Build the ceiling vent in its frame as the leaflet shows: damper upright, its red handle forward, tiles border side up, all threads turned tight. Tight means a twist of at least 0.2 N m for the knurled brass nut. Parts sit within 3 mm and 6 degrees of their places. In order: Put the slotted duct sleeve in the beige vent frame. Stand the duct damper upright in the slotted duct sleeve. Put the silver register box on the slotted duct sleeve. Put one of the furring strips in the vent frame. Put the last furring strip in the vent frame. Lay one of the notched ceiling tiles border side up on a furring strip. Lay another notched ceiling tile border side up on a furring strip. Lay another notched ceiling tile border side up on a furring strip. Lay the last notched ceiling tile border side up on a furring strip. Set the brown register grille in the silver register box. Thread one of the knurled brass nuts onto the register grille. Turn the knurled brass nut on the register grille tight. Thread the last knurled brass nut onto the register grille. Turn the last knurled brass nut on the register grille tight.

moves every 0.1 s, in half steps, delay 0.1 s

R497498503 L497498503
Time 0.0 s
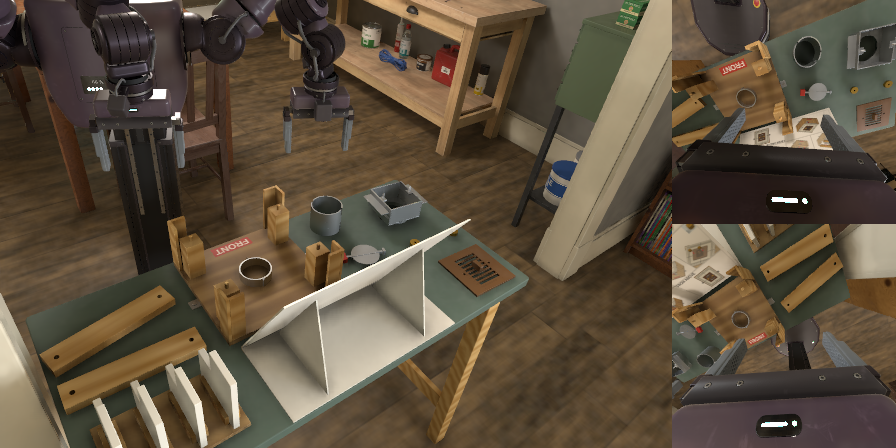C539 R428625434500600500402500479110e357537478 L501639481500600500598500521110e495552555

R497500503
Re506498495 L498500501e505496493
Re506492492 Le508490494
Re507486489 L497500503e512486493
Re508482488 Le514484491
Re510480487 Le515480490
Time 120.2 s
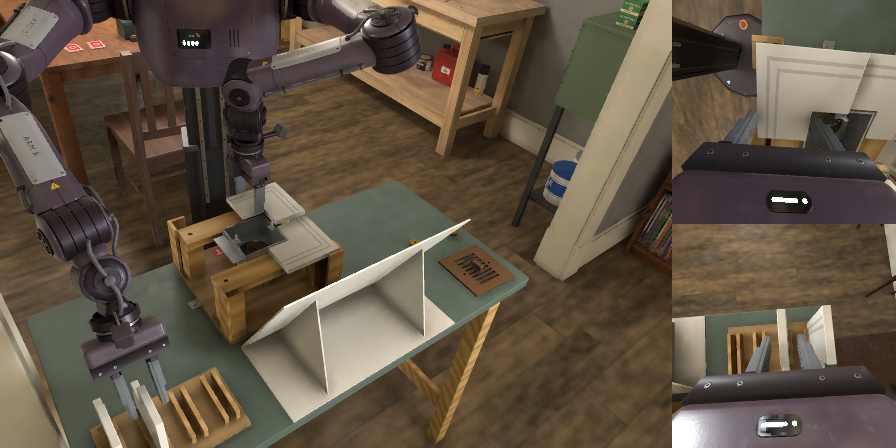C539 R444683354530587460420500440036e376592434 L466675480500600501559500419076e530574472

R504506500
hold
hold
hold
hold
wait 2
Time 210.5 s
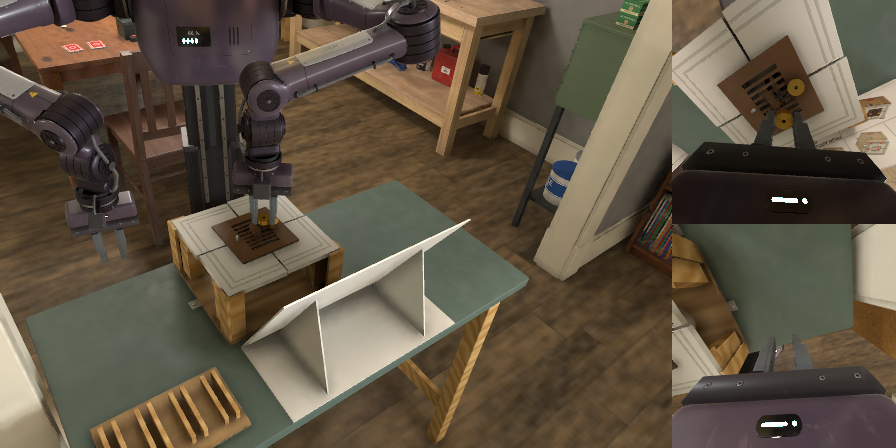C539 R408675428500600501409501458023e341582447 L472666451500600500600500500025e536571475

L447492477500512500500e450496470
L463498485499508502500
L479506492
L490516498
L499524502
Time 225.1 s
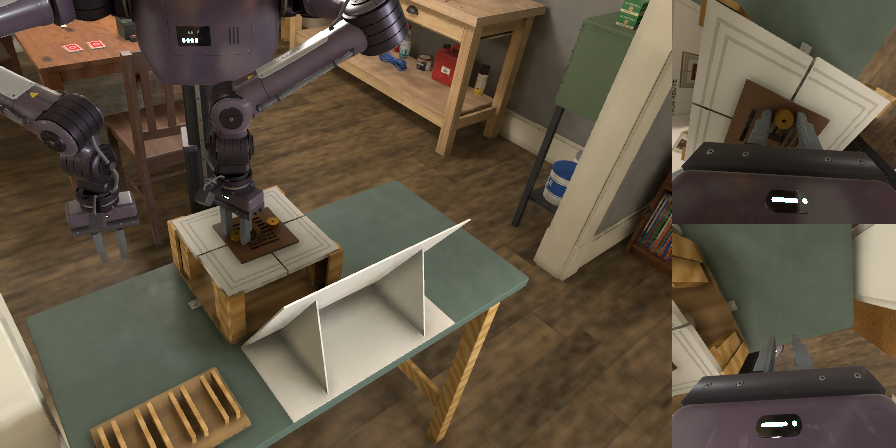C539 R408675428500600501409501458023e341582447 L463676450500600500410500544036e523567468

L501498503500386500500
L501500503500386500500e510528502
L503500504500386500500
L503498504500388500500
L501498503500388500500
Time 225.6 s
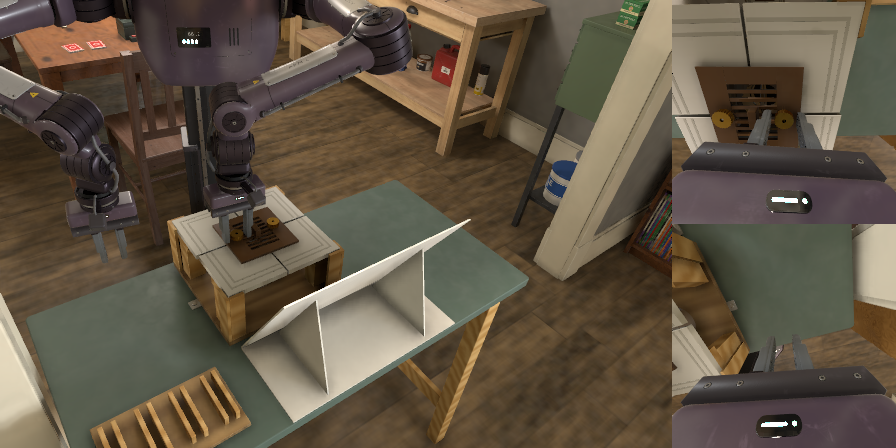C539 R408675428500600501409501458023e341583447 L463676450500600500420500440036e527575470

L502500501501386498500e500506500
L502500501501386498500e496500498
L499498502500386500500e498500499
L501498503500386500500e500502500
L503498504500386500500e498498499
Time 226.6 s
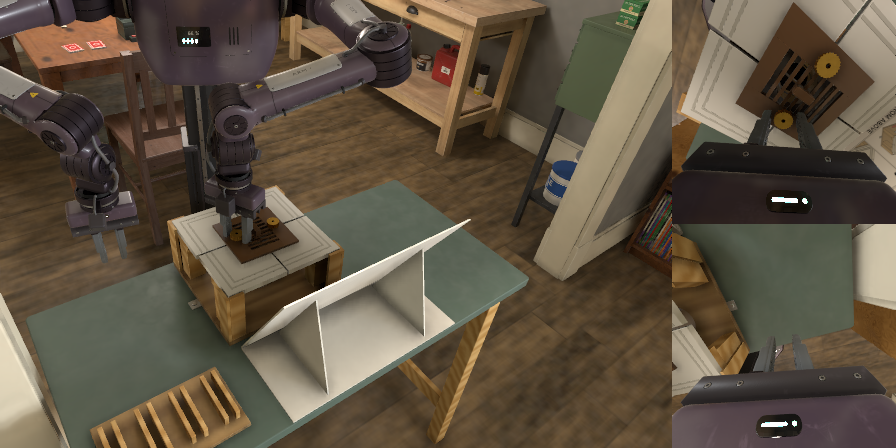C539 R408675428500600501409501458023e341583447 L463676449500600500597500478036e529582471

hold
hold
L501500503
hold
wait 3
L501500503500506500487
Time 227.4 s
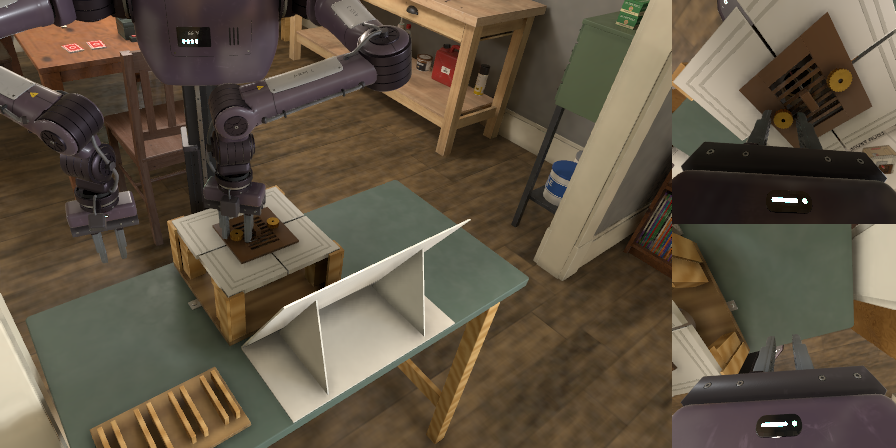C539 R408675428500600501409501458023e341582447 L463676449500600500599500487036e529583471

L501500503500522500500
L501498503500558500500
L503498504499594502500e494474495
L503500504499610502500
L503500504498612499500
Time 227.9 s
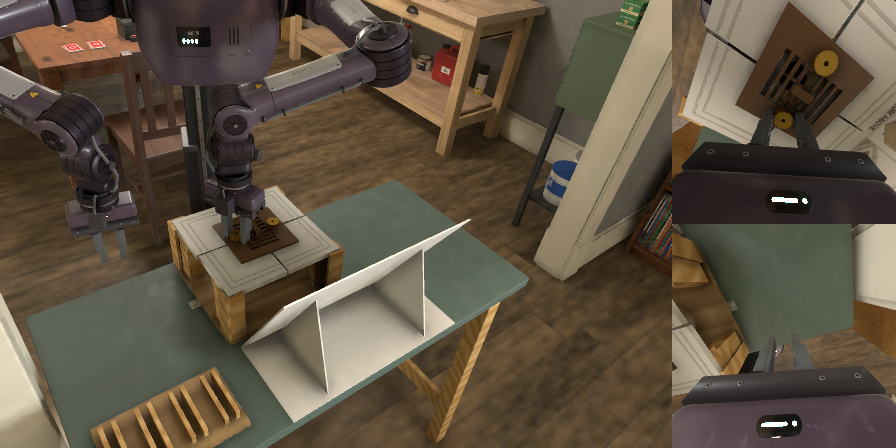C539 R408675428500600501409501458023e341582447 L463676450500600500585501447025e528580471

L503500504498614499500e486468491
L503498504500614500500
L504498502500612500500
L502500501500612500500
L501500503500614500500e481466493
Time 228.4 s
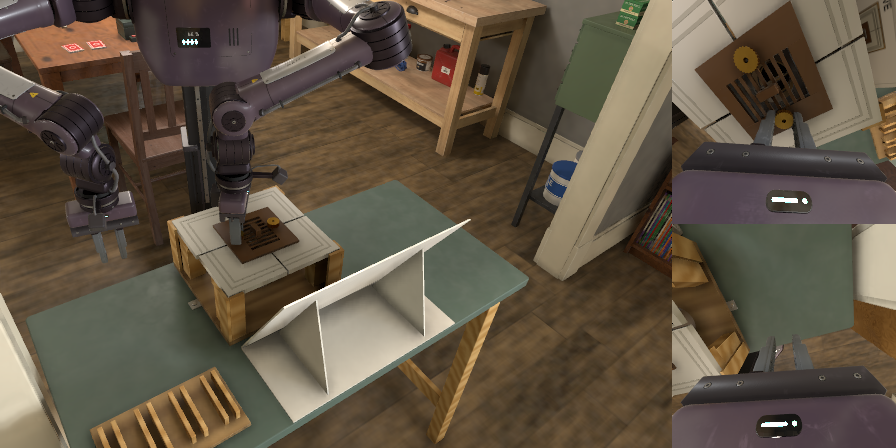C539 R408675428500600501409501458023e341583447 L463676450500600500481500402025e525570469

L503498504500614500500
L504498502498612499500
L502498501498612499500e479464497
L502498501500614500500
L501498503500614500500e472464498
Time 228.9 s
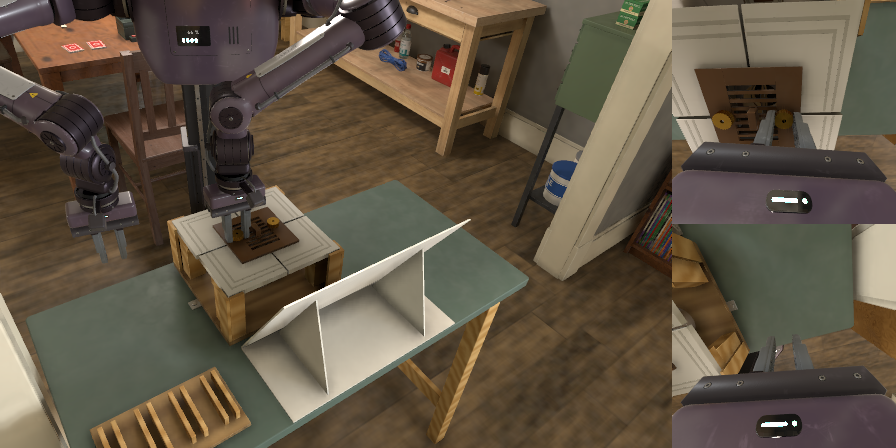C539 R408675428500600501409501458023e341582447 L463676450500600500408500461025e520562468

L501498503500612500500
L501498503500612500500
L501498503499614502500
L501498503499614502500e482482500
L501498503500612500500e494498499
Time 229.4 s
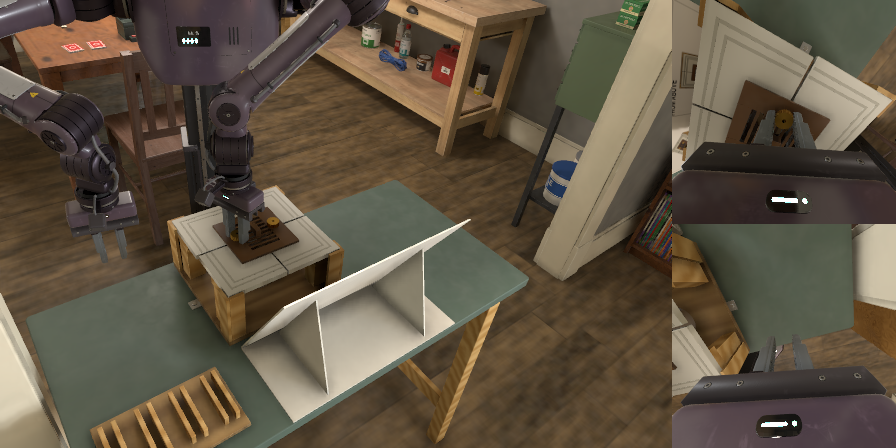C539 R408675428500600501409501458023e341582447 L463676450500600500423500564025e513553468

L502498501500612500500e494498499
L502498501500612500500e496498500
L501498503500614500500e498502499
L501498503500614500500e498500499
L501498503500612500500e498500499
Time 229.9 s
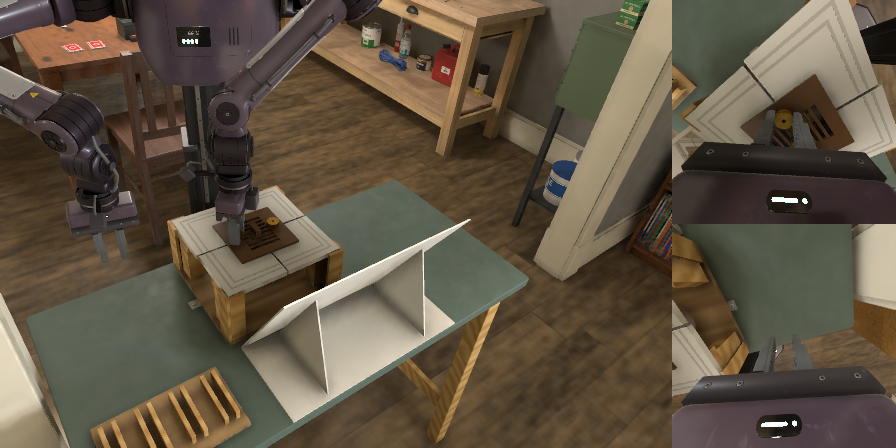C539 R408675428500600501409501458023e341582447 L463676450500600500531500595025e511552468

L501498503500612500500
L501498503500606500500
L501498503500566500500
hold
hold
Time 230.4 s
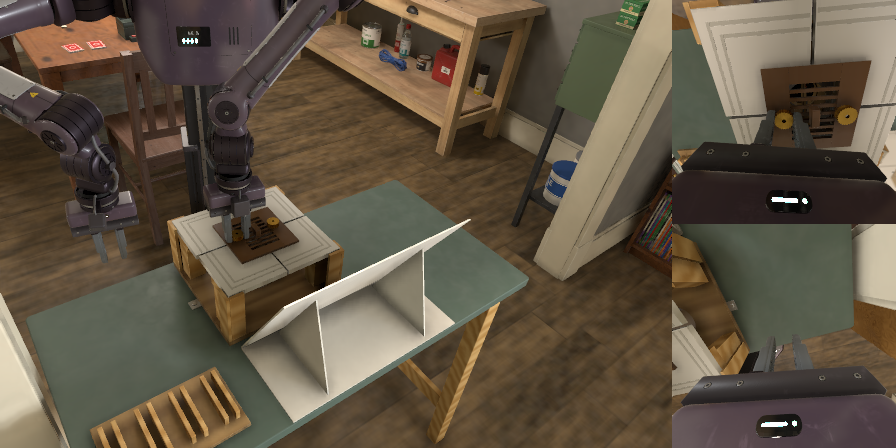C539 R408675428500600501409501458023e341582447 L463676450500600500591500541025e507548468

L503498504500500500500
hold
L503498504500498500511
L501498503500494500500
L501500503500482500500
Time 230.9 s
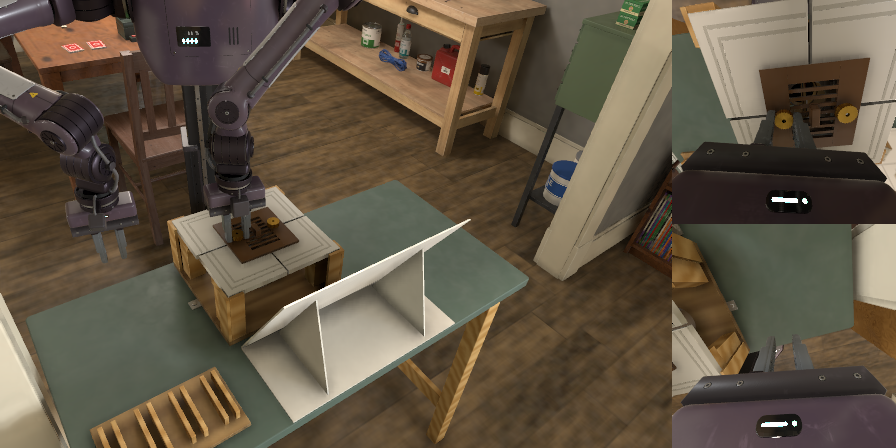C539 R408675428500600501409501458023e341582447 L463676450501600500590500543029e507548468

L501500503499444502500
L502498501499406502500
L504498502500390500500
L503500504500386500500
L501500503500386500500
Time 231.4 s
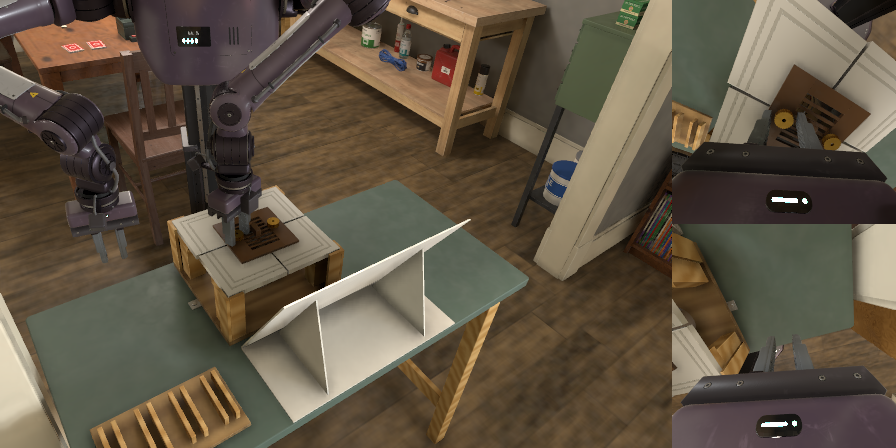C539 R408675428500600501409501458023e341582447 L463676450500600500539500592036e514554468

L501498503500386500500
L501498503500386500500
L501500503500386500500
L501500503500386500500e513532501
L501500503498386499500
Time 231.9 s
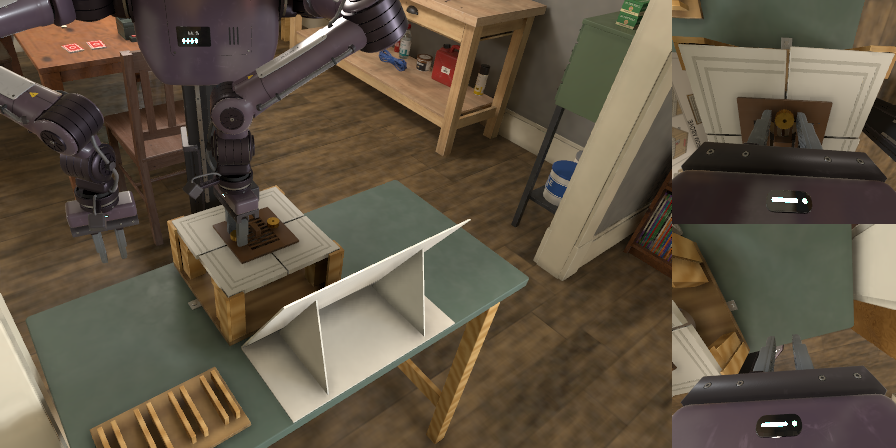C539 R408675428500600501409501458023e341582447 L463676450500600500436499577036e522564468

L501498503498386499500
L501498503500386500500
L501500503500388500500
L501500503500388500500e505532503
L501498503500386500500
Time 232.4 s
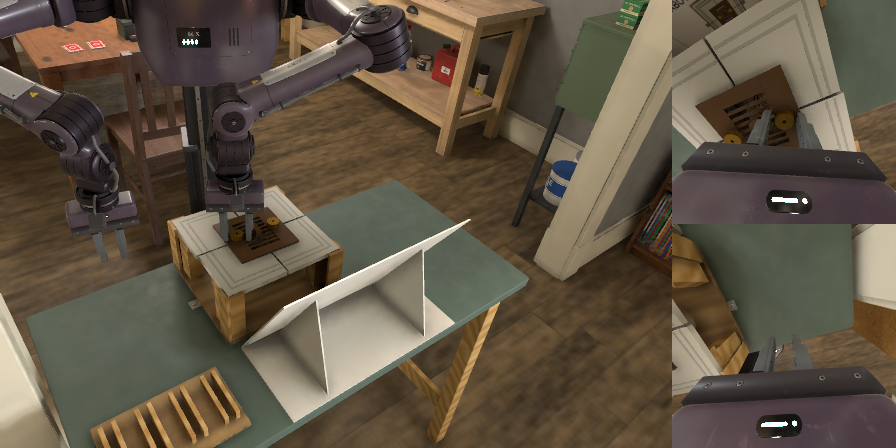C539 R408675428500600501409501458023e341582447 L463676450500600500405500467036e526575470

L501498503500386500500
L501500503500386500500e505514503
L501500503500386500500e498502499
L501498503500388500500e502504501
L501498503500386500500e500498500
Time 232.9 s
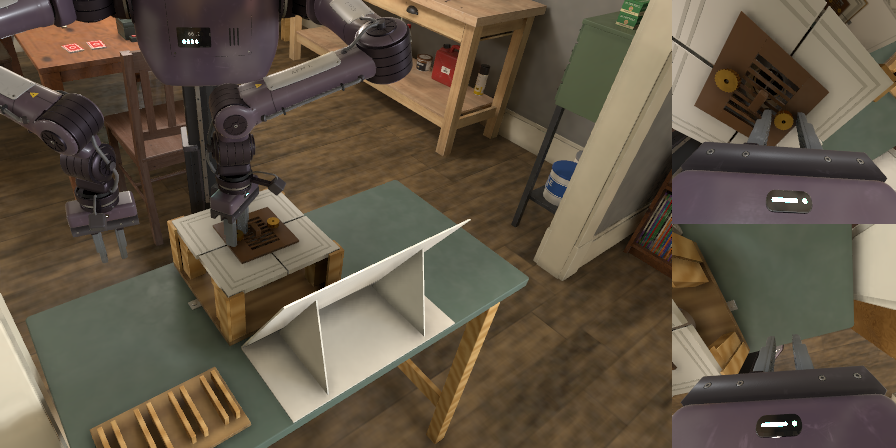C539 R408675428500600500409501458023e341583447 L463676449500600500486500401036e528579470

L501500503500386500500e500500500
L501498503500386500500e496496498
L503498504500386500500
L501498503500386500500e500502500
L501500503500386500500e498502499
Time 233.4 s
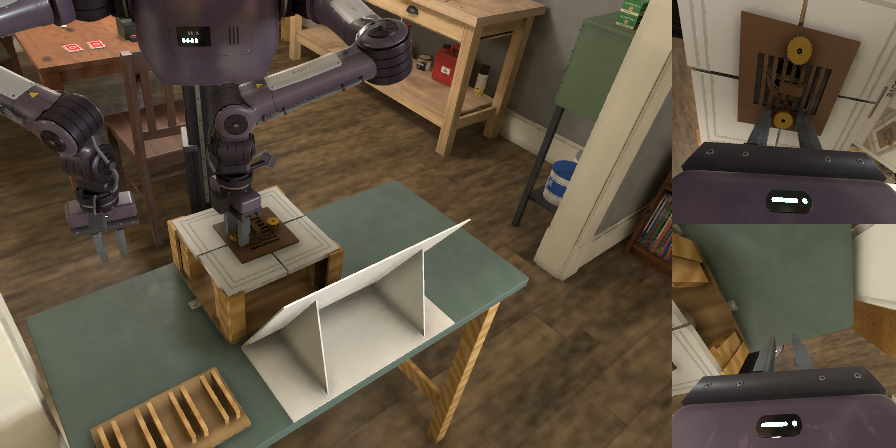C539 R408675428500600501409501458023e341582447 L463676450500600500575500434036e528580471

L501498503500394500500
L501500503500434500500
hold
L501498503
hold
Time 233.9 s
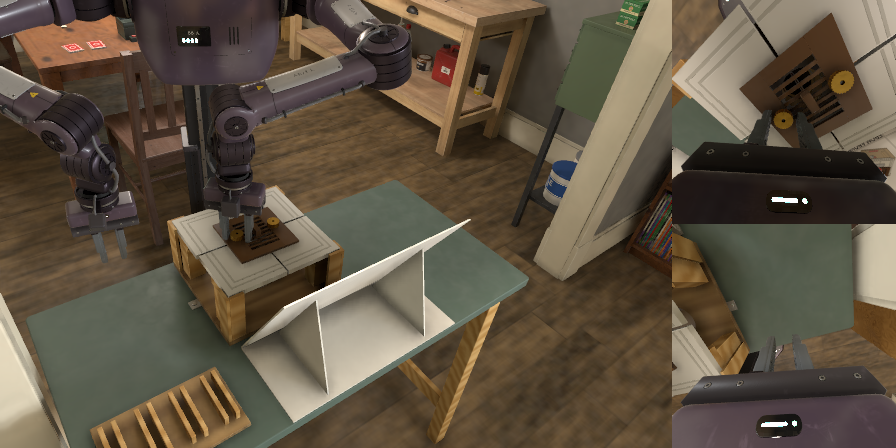C539 R408675428500600501409501458023e341582447 L463676450500600500599500490036e529582471

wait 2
L501500503500508500487
L501500503500522500500
L501498503500558500500e495482496
L501498503500594500500
L503498504500610500496e492470494
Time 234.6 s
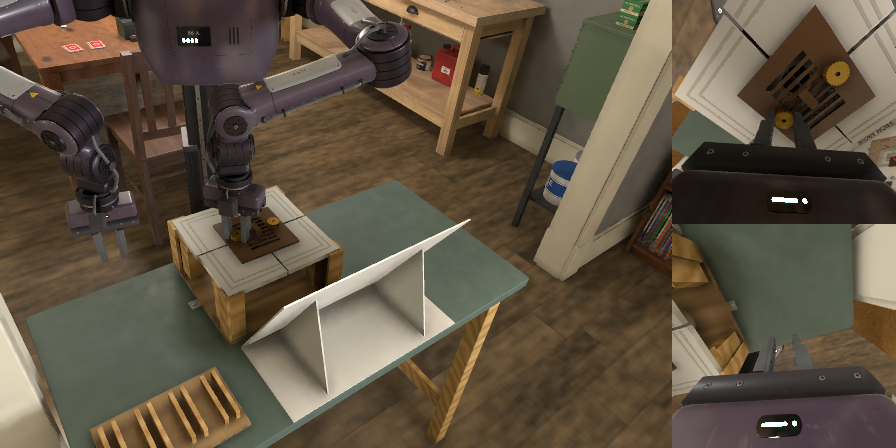C539 R408675428500600501409501458023e341582447 L463676450500600500594500467026e528580471

L504498502500614500500
L504498502500614500500e486468493
L504498502500614500500
L504498502500614500500e481464493
L504498502500614500500
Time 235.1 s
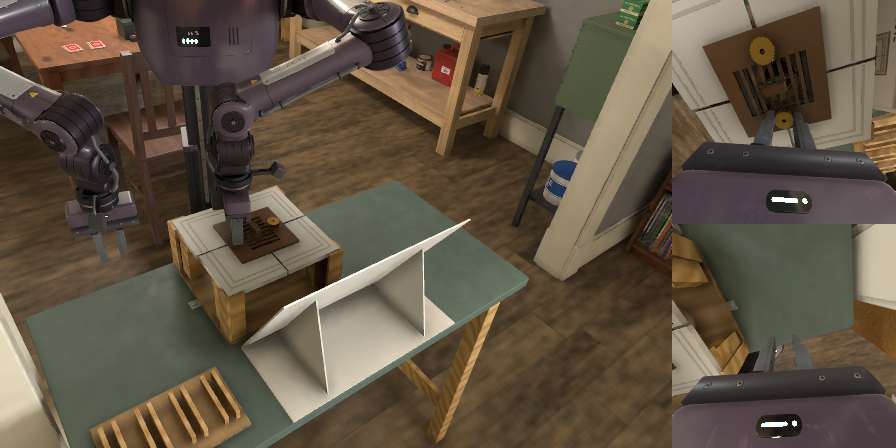C539 R408675428500600501409501458023e341583447 L463676450500600500515501401025e525572469

L504498502500612500500
L504498502498612499500e476466495
L504498502498614499500
L502498501500614500500
L502498501500614500500e472464498
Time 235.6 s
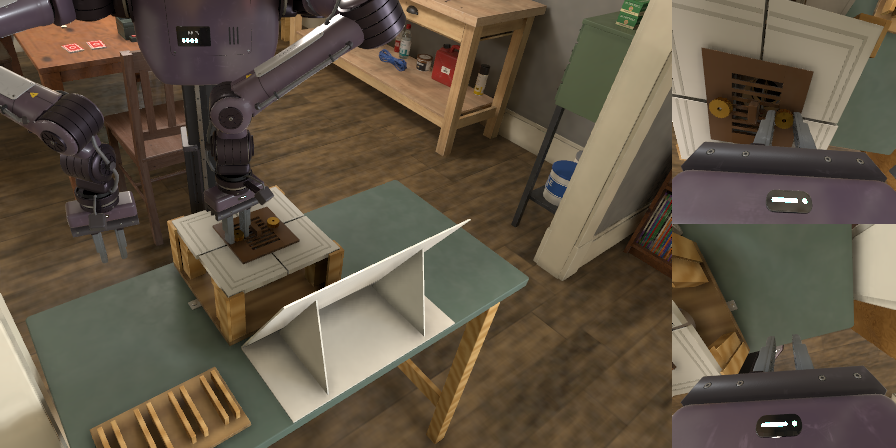C539 R408675428500600501409501458023e341582447 L463676450500600500413500450025e519561468

L502498501498614499500
L502498501498614499500
L502498501500614500500
L502498501500614500500e482484500
L501498503499612502500e496496500
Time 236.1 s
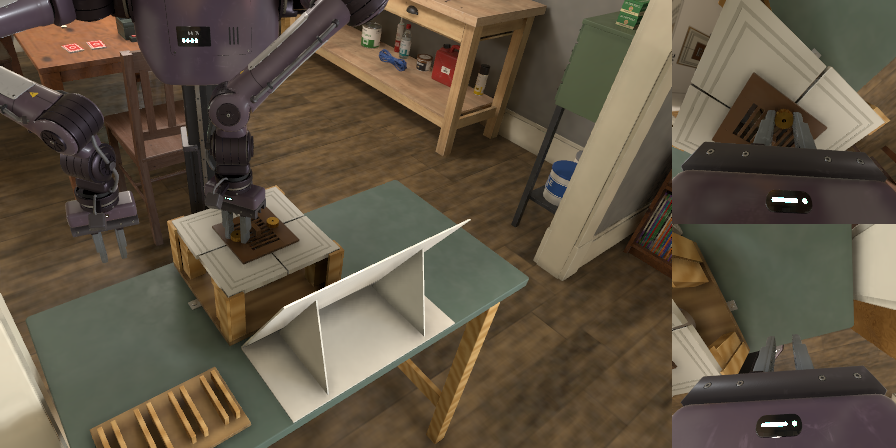C539 R408675428500600501409501458023e341582447 L463676450501600500411500545025e512553467

L501498503499612502500e496498500
L501498503500614500500e500500500
L501498503500614500500e504506500
L501498503500614500500e498502499
L501498503500614500500e498500499
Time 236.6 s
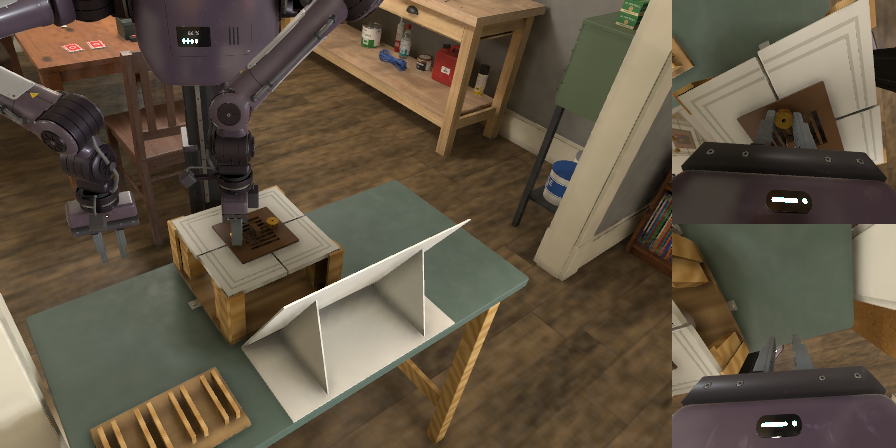C539 R408675428500600501409501458023e341582447 L463676449500600500509500600025e512552468

L501498503500614500500e503504499
L501498503500612500500
L501498503500604500500
L501498503500566500500
hold
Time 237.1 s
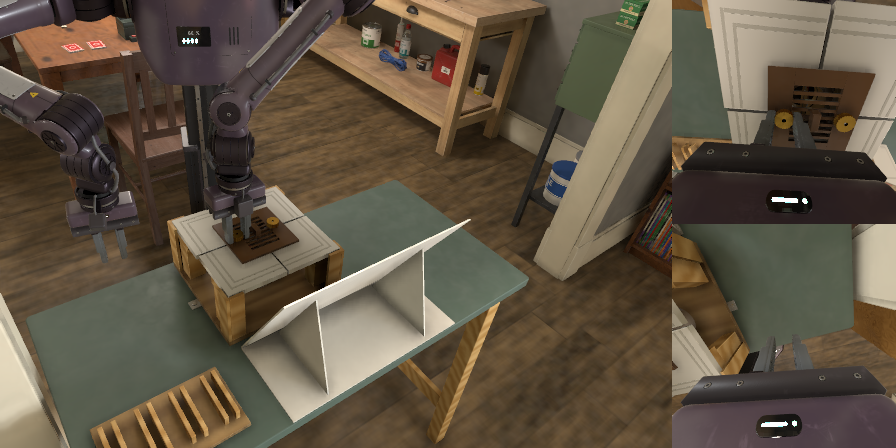C539 R408675428500600501409501458023e341582447 L463676449500600500589500545025e508549468

hold
L503498504500500500500
hold
hold
L501498503500494500511
L501498503500482500500
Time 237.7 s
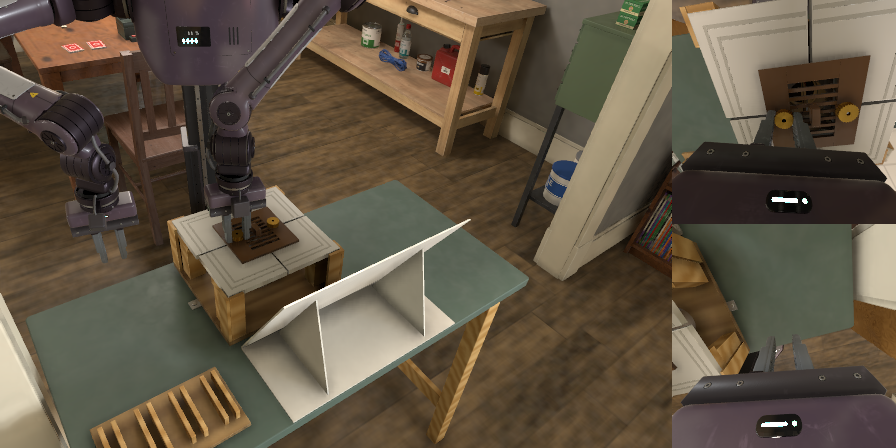C539 R408675428500600501409501458023e341582447 L463676450500600500591500541025e508549468

L501498503500444500500
L501498503500404500500
L502498501500388500500
L504500502500386500500
L503500504500386500500
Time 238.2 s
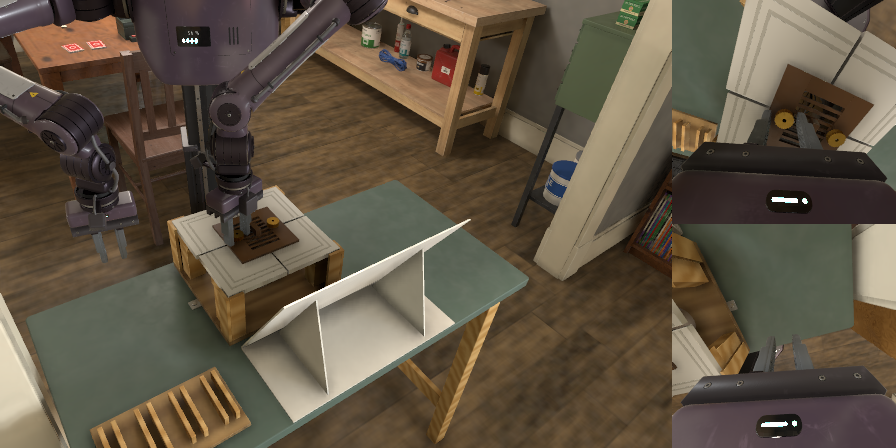C539 R408675428500600500409501458023e341582447 L463676449500600500549500587036e514554468

L501498503500386500500
L501498503498386499500
L501500503498386499500
L501500503500386500500
L501498503500386500500
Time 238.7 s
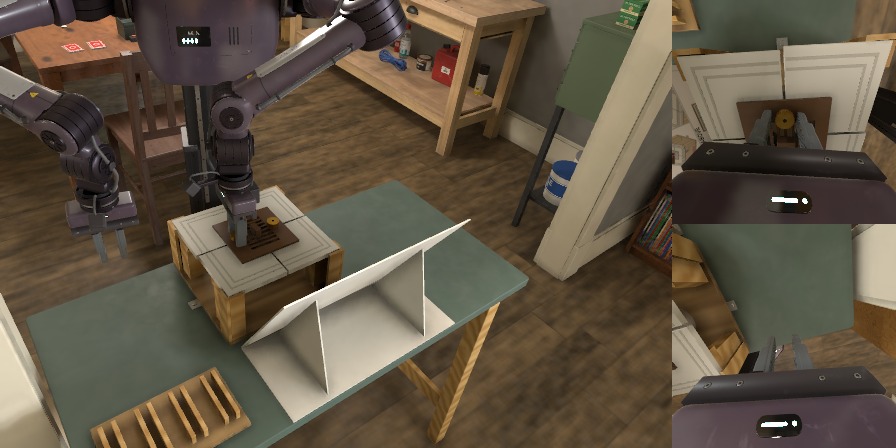C539 R408675428500600501409501458023e341582447 L463676449500600500435500576036e523567468

L503498504500386500500e514532504
L503500504500388500500
L501500503500388500500
L500498504500386500500e507528503
L501498503500386500500
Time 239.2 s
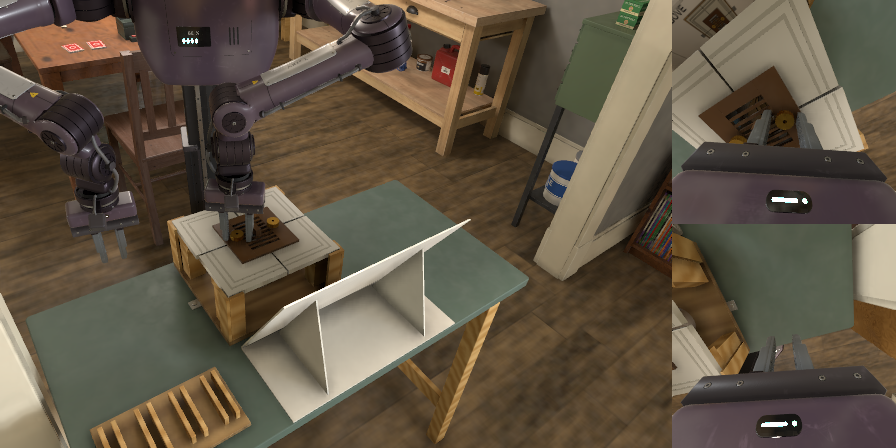C539 R408675428500600501409501458023e341582447 L463676449500600500401500489036e526575469

L501500503500386500500
L501500503500386500500e502510501
L501498503500386500500e496498498
L501498503500386500500e498496499
L501498503500386500500e500500500
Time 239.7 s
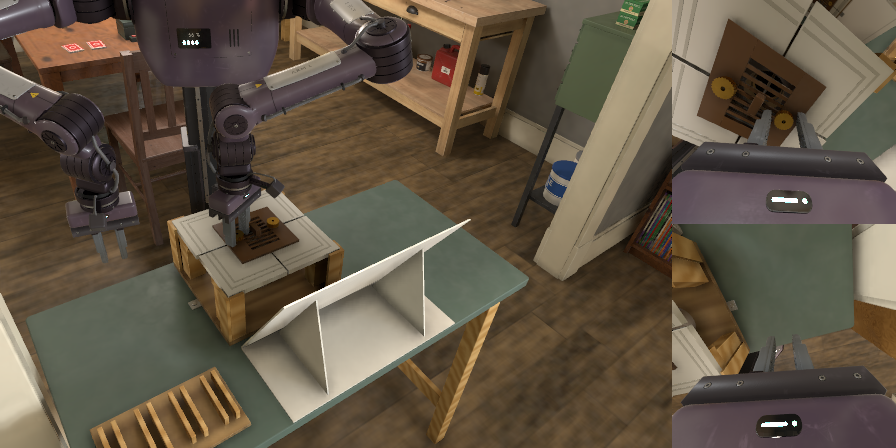C539 R408674428500600501409501458023e341582447 L463676449500600500476500403036e528579470

L501500503501386498500e498504499
L501498503500386500500e500502500
L501498503500386500500e502500501
L503500504500386500500e500500500
L501500503500386500500
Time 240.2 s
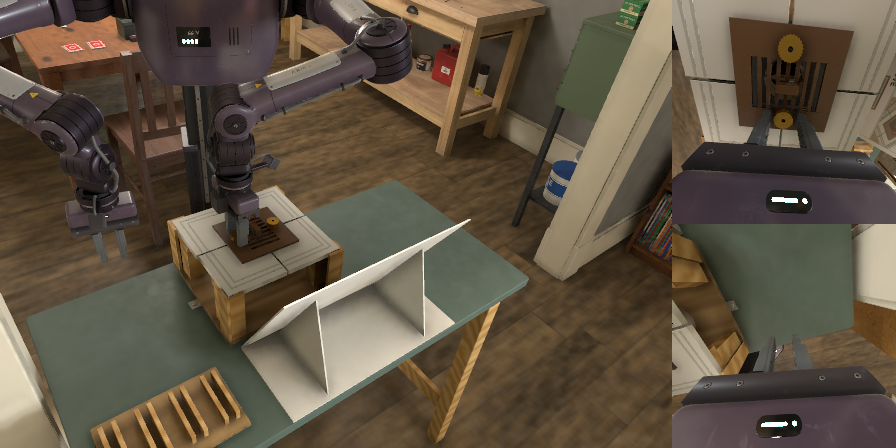C539 R408675428500600501409501458023e341582447 L463676449500600500575500434036e528579470

L501498503500394500500
L503498504500434500500
L501500503500478500500
hold
hold
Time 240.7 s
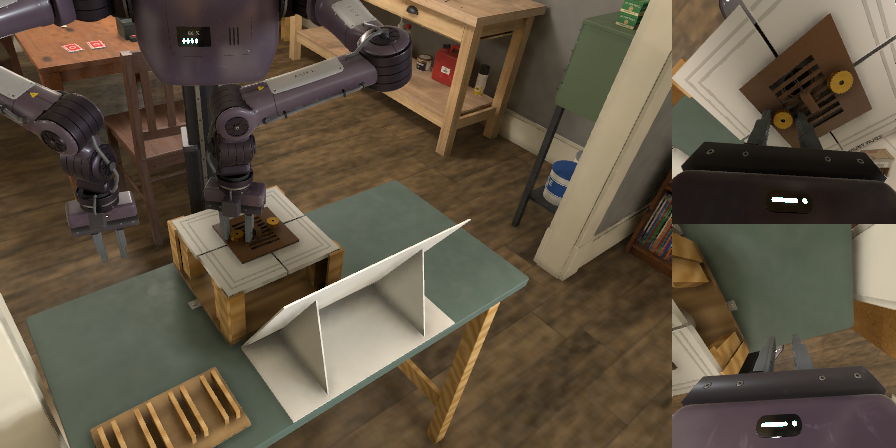C539 R408675428500600501409501458023e341582447 L463676449500600500600500491036e529583471

L501498503500508500487
L501498503500522500500e499486497
L501498503500558500500
L501498503500594500500
L501500503500610500500e492474494
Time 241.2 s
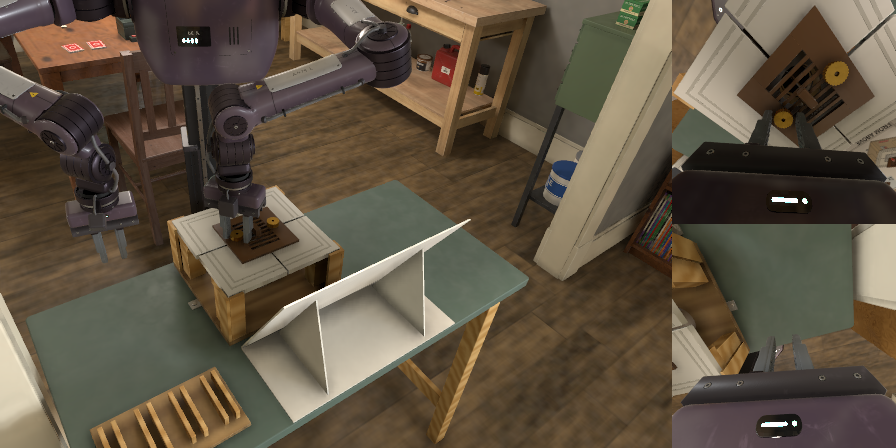C539 R408675428500600501409501458023e341582447 L463676449500600500595500469027e528580471

L503500504500614500497
L503500504500614500500e488468492
L504500502500612500500
L504500502500612500500
L504500502500612500500e483466494
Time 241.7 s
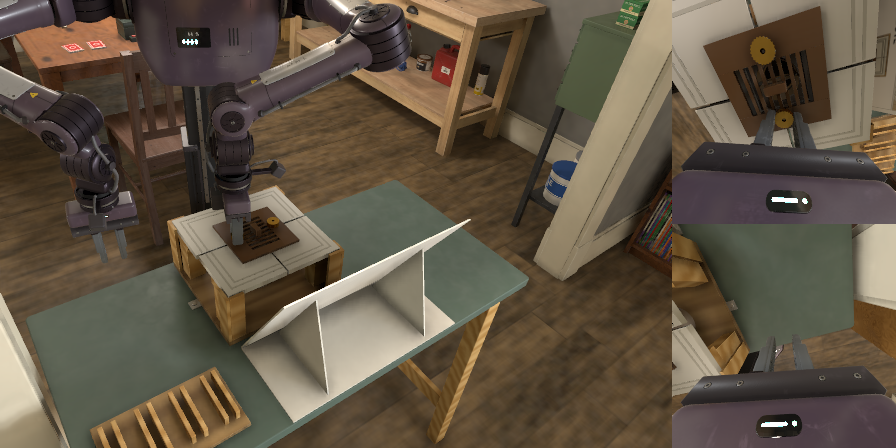C539 R408675428500600501409501458023e341583447 L463676450500600501518501402025e525573469

L504500502500612500500
L504500502499614502500
L504500502499614502500e479466497
L502500501498612499500
L502500501498612499500
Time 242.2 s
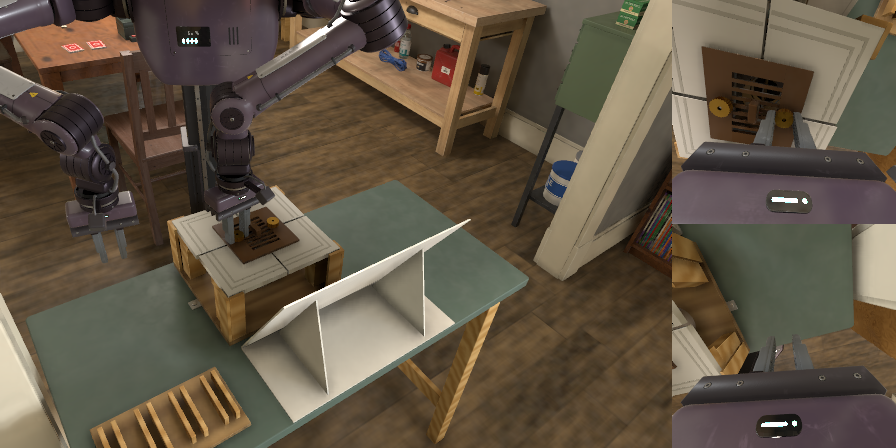C539 R408675428500600501409501458023e341582447 L463676450500600501415500448025e519561468

L502500501500612500500e472466498
L502500501500614500500
L501500503499606502500
L501498503499564502500
L499498502498522499500
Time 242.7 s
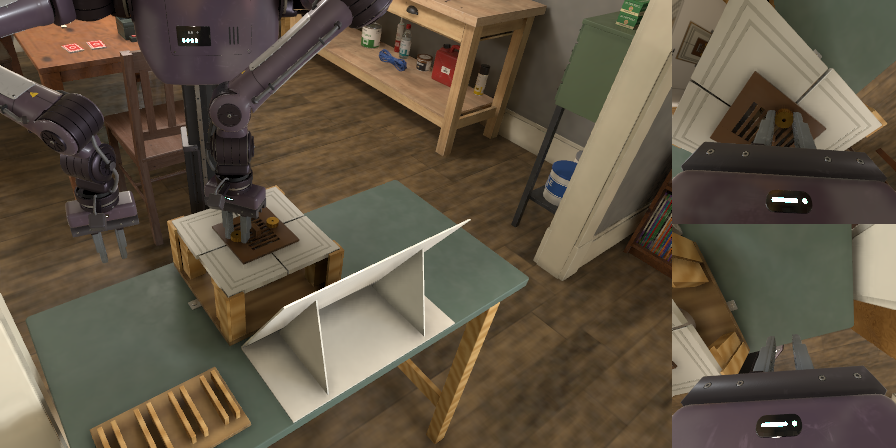C539 R408675428500600501409501458023e341582447 L463676450500600500410500544025e513553468

hold
hold
L502498501500518500490
L502500501500538500500
L502500501500544500500e503504499
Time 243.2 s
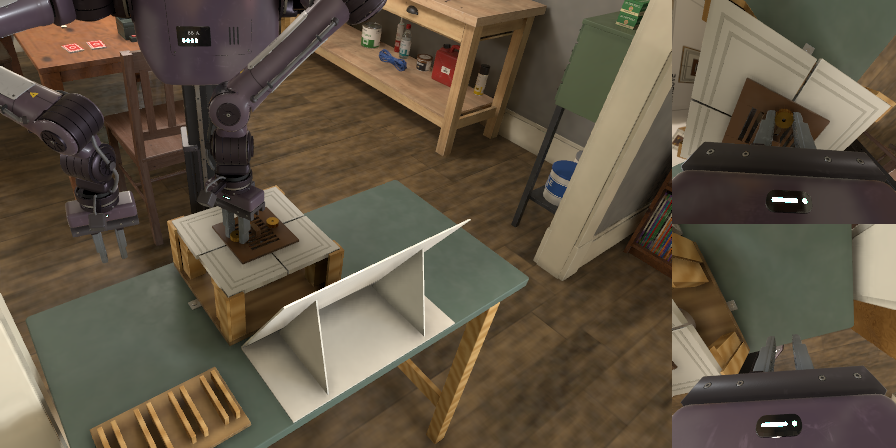C539 R408675428500600501409501458023e341582447 L463676450500600500415500553025e512553467

L502500501499546502500
L502500501499546502500
L502500501500546500500e498500499
L502500501500546500500e507510499
L503500499500544500500
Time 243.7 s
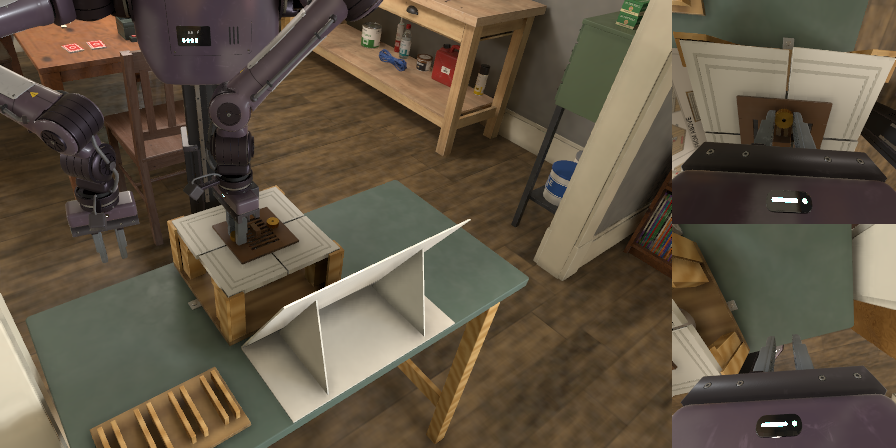C539 R408675428500600500409501458023e341582447 L463676450500600500449500586025e512553468

L501500503500488500500e496500498
hold
hold
L500498504
hold
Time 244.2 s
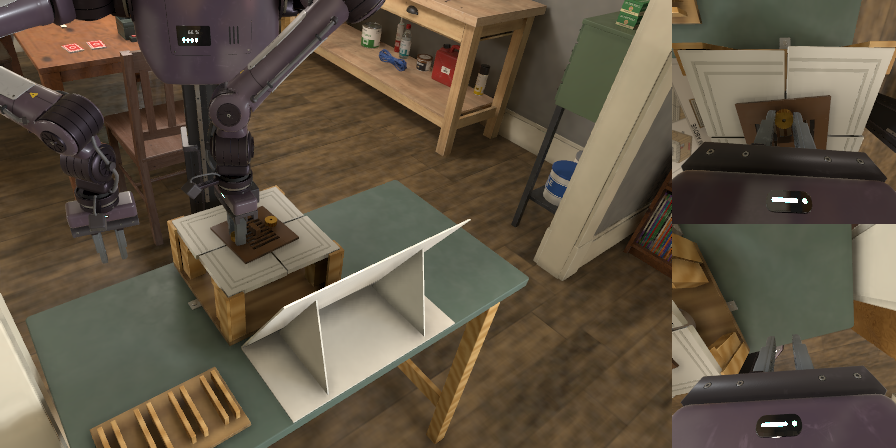C539 R408675428500600501409501458023e341582447 L463676449500600500449500586025e512553467

L500498504500500500500
L499498506500504500500
L498498508500508500500
L499498506500510500500
L500500504500510500500
hold
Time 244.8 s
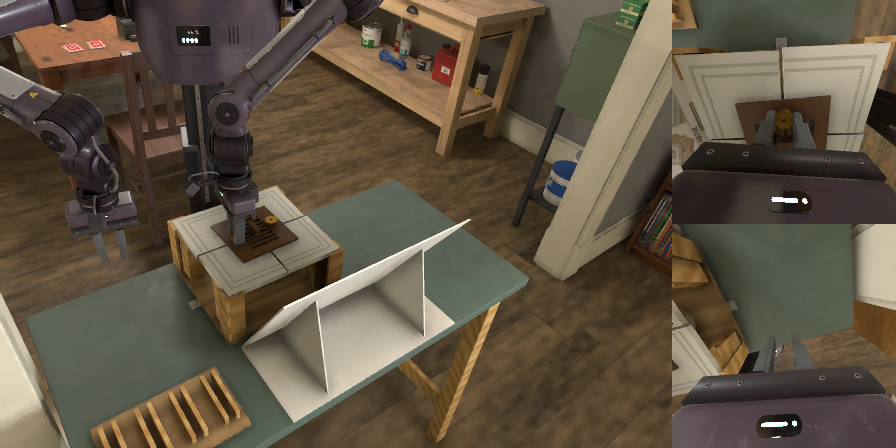C539 R408675428500600501409501458023e341582447 L463676450500600500454500589025e511552467

L501498503
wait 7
L502496501
hold
L504498502500502500500
L504498502
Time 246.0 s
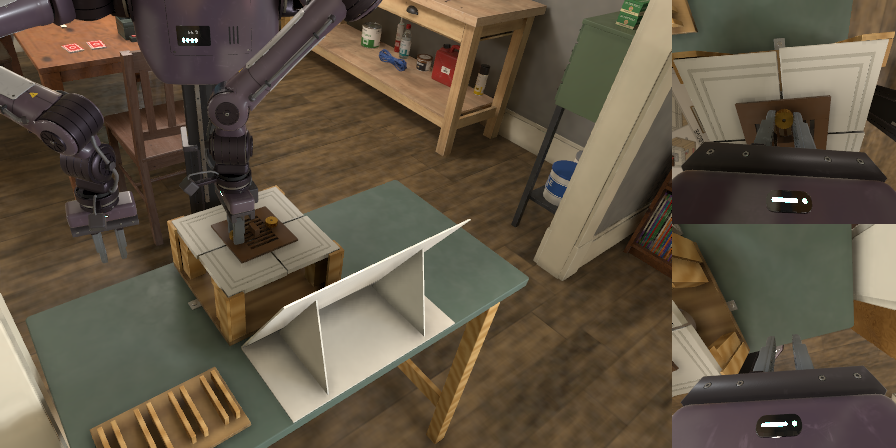C539 R408675428500600501409501458023e341582447 L463676450500600500455500589025e511552467

hold
hold
L501498503500500500512
hold
hold
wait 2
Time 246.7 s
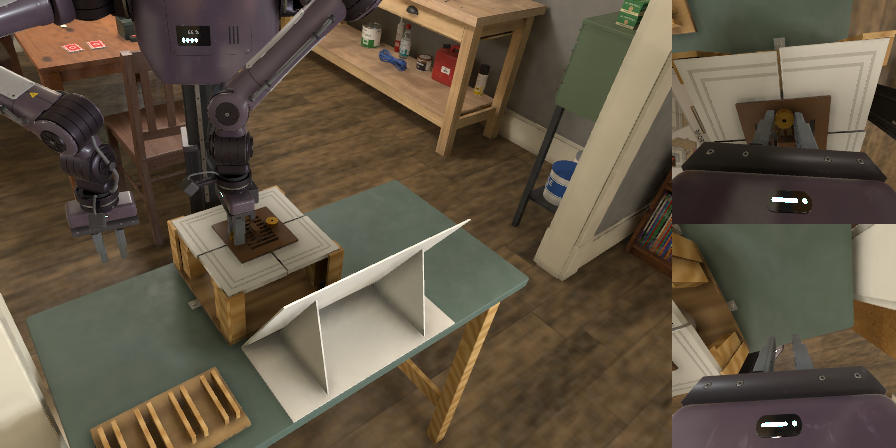C539 R408675428500600501409501458023e341582447 L463676450500600501456500590036e511552467

hold
L501490503
L501474503
L501464507500494500500
L500466518500482500500
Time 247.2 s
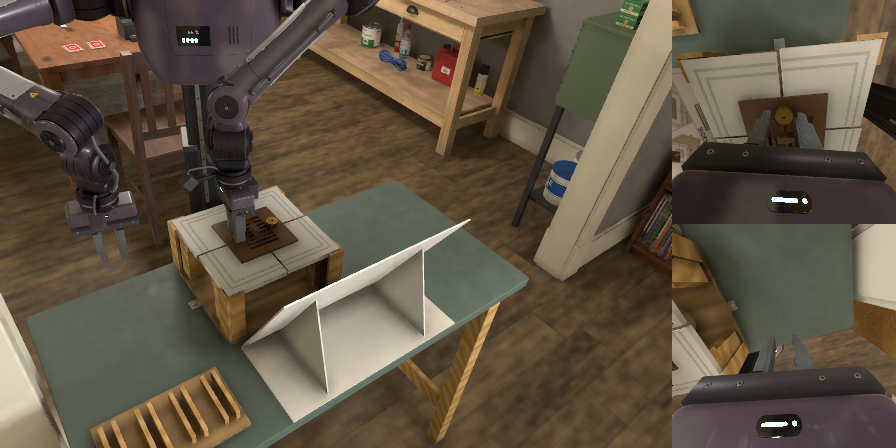C539 R408675428500600501409501458023e341582447 L463671450500600501454500589037e512549469

L500476538500462500500
L495494557499438502500
L496506571498420499500e517524497
L496508580498410499500e513530495
L492508583500406500500e510536493
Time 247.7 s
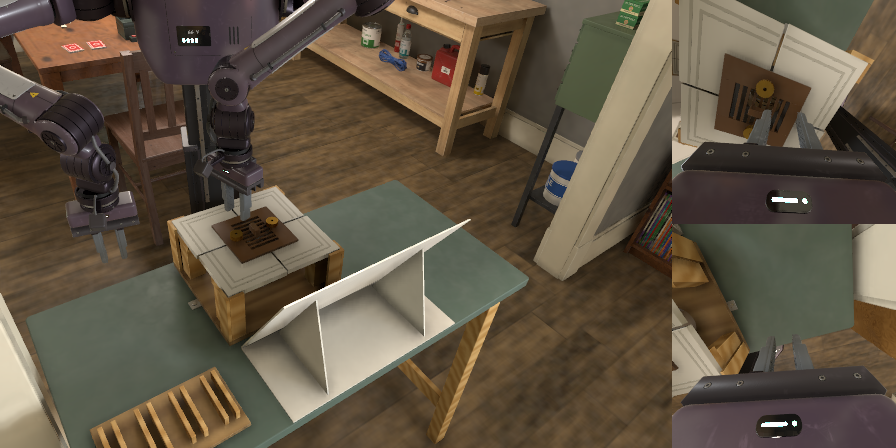C539 R408675428500600501409501458023e341582447 L461669464500600500416500554037e517551470

L492508583500406500500e506538492
L495508582500410500500e500540491
L494508574500416500500e498538490
L494508565500426500500e489536490
L497506554500438500500e490530493
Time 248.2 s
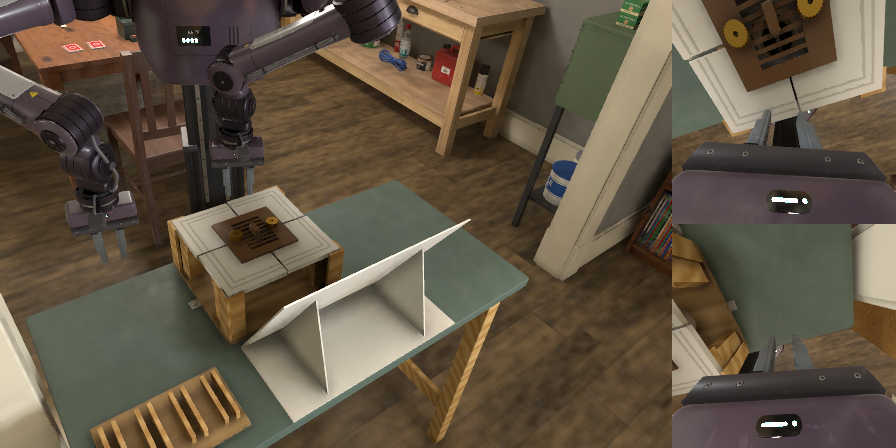C539 R408675428500600501409501458023e341582447 L459672486500600500406500466037e517563467

L498506541500452500500
L498508532500466500500
L500516520500480500500
L501528512500492500500
L502532505
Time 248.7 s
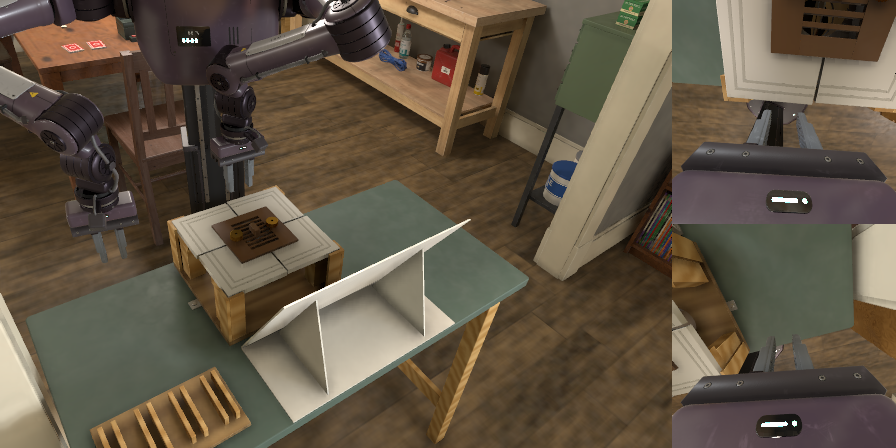C539 R408675428500600501409501458023e341582447 L458676493500600500419500441037e515570465

L501526503500500500500
L501516503
hold
hold
hold
L502500501
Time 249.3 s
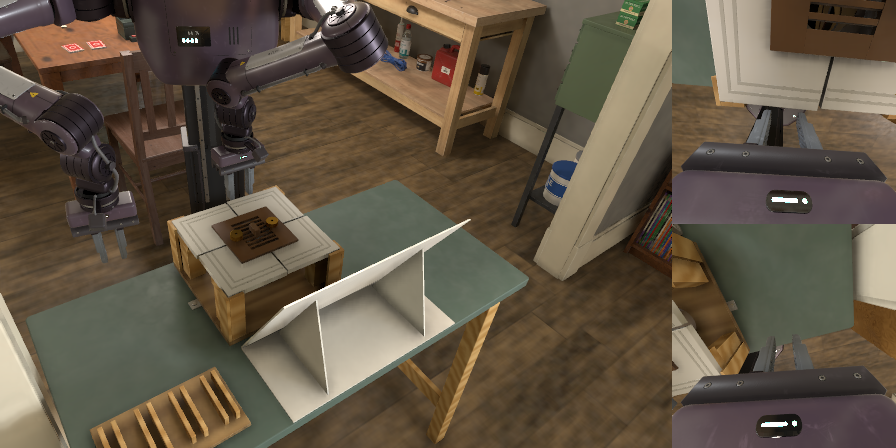C539 R408675428500600501409501458023e341582447 L458680493500600500419500441037e514573465

L505500498
L506500496
L506500496
L506500496
L504500497
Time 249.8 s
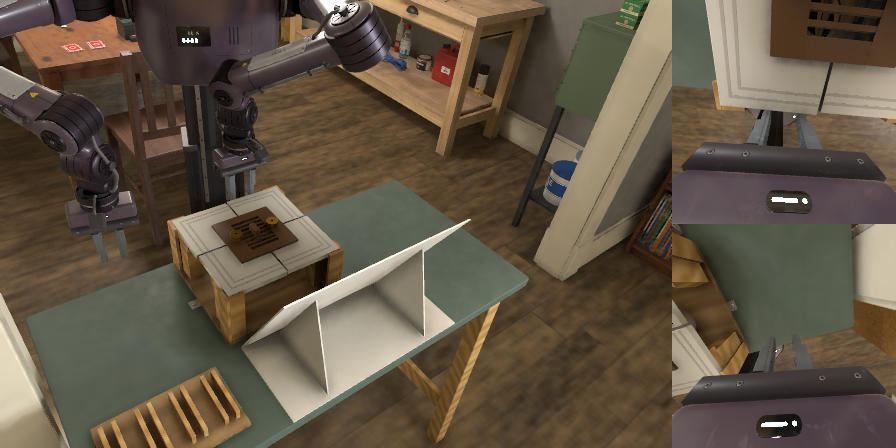C539 R408675428500600501409501458023e341582447 L459681492500600500419500441037e516572465

L503500499
hold
L502500501
L502498501
hold
hold
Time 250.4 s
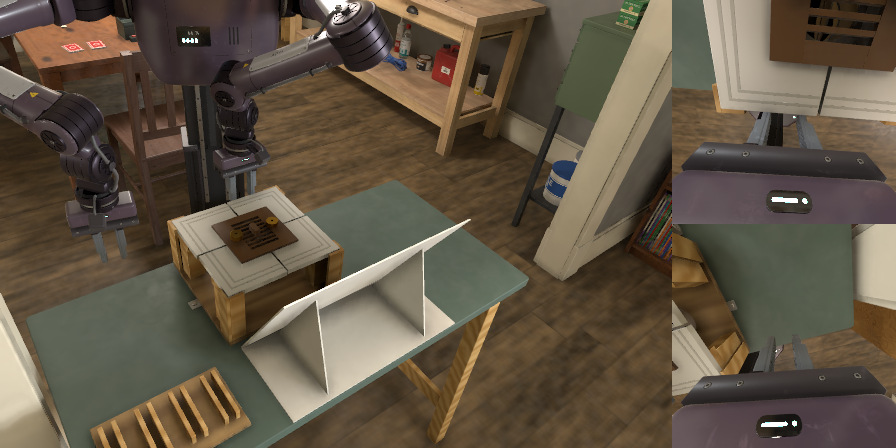C539 R408675428500600501409501458023e341582447 L460681491500600500419500441037e516572466

L501500503
hold
hold
L501500503
L501502503
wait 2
L501498503
L500496504
